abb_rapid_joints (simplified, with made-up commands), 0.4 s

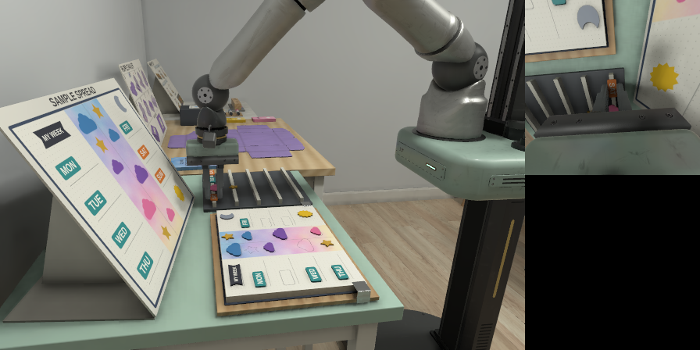R joints -21 55 -25 90 30 42 71, 615 48 33, 0 0 -100, 100 4 0, 15. Torso joints 539. Base. Camera 602 855 356, -11 -94 -33, -99 12 1
MoveAbsJ [-21.4,54.7,-24.6,89.6,30.4,42.2,70.7], v10, fine, tool0;
g_MoveTo 15.2;
Set_torso [539.0];
Set_base [0.0,0.0,0.0];

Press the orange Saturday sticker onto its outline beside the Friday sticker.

MoveAbsJ [-22.6,52.9,-25.2,90.7,29.9,43.0,71.5], v50, fine, tool0;
g_MoveTo 11.0;
